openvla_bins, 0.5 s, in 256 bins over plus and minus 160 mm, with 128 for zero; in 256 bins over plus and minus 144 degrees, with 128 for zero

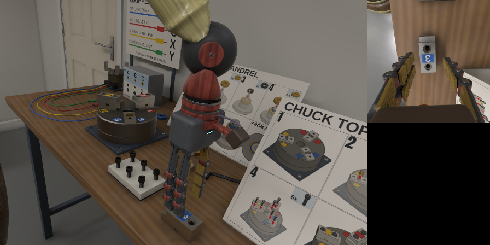R 6 143 479, -12 91 41, 67 -23 71, 54. Camera 408, 11 -91 -41

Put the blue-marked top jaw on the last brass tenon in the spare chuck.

125 161 141 128 128 128 27
